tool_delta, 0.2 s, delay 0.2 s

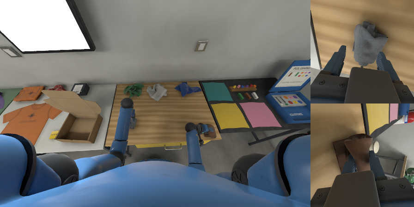R 425 794 277, 83 55 11, 55 -84 4, 32. L -214 754 358, -18 98 -1, 98 18 3, 72. Base. Head 0 56. Camera 1642, 0 83 56, 100 0 0

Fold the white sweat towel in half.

R503500471526504502510 L500500500500500500500 B500500500
